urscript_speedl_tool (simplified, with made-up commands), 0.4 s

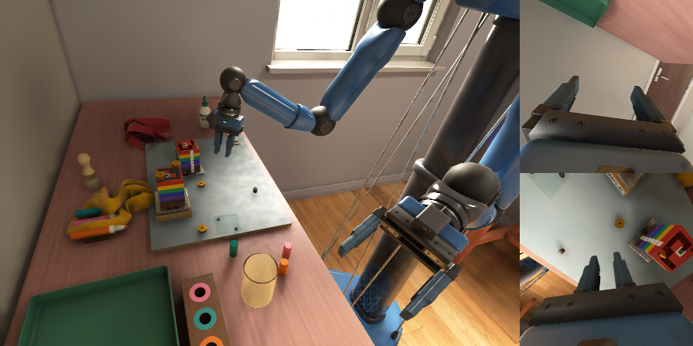R -72 490 783, -10 99 -8, -96 -8 28, 27. L 187 319 228, -76 31 -57, 63 13 -77, 94. Base. Camera 626, 6 59 81, 100 -9 0

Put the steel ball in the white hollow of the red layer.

right: speedl(in_tool([0.015, -0.188, 0.070, 0.06, -0.08, -1.11]), a=5)
right: rq_move(181)
left: speedl(in_tool([0.000, 0.000, 0.000, 0.00, 0.00, 0.00]), a=5)
left: rq_move(0)
set_base([0.000, 0.000, 0.000])
